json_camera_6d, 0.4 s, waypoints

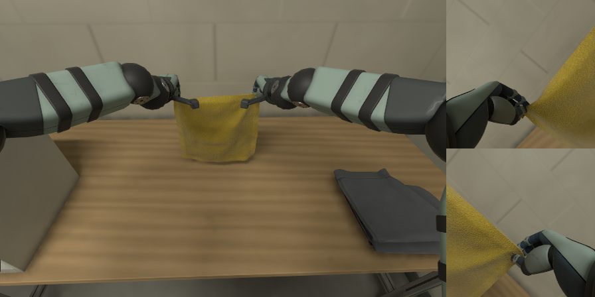R 104 -154 647, -11 33 94, -3 -95 33, 0, tips 15 38 101, 19 50 105, 4 49 105, -11 44 102. L -142 -154 636, -1 31 95, 3 95 -31, 0, tips 10 -42 101, 19 -45 105, 1 -47 106, -11 -40 103. Base. Head 0 43. Camera 661, 0 -73 -69
{"right": {"position": [0.104, -0.154, 0.647], "rotation": [-0.993, -0.009, -0.115, -0.029, -0.945, 0.325], "gripper": 0.000, "thumb": [0.015, 0.038, 0.101], "index": [0.019, 0.050, 0.105], "middle": [0.004, 0.049, 0.105], "ring": [-0.011, 0.044, 0.102]}, "left": {"position": [-0.142, -0.154, 0.636], "rotation": [0.999, -0.028, 0.023, 0.034, 0.950, -0.311], "gripper": 0.000, "thumb": [0.010, -0.042, 0.101], "index": [0.019, -0.045, 0.105], "middle": [0.001, -0.047, 0.106], "ring": [-0.011, -0.040, 0.103]}, "base": [0.000, 0.000, 0.000], "head": [0.001, 0.752]}

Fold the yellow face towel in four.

{"right": {"position": [0.104, -0.157, 0.653], "rotation": [-0.993, -0.009, -0.115, -0.029, -0.945, 0.325], "gripper": 0.000, "thumb": [0.017, 0.064, 0.084], "index": [0.017, 0.030, 0.095], "middle": [0.004, 0.039, 0.099], "ring": [-0.011, 0.044, 0.102]}, "left": {"position": [-0.142, -0.158, 0.641], "rotation": [0.999, -0.028, 0.023, 0.033, 0.950, -0.312], "gripper": 0.000, "thumb": [0.017, -0.067, 0.084], "index": [0.016, -0.026, 0.094], "middle": [0.004, -0.034, 0.099], "ring": [-0.011, -0.040, 0.103]}, "base": [0.000, 0.000, 0.000], "head": [0.001, 0.752]}
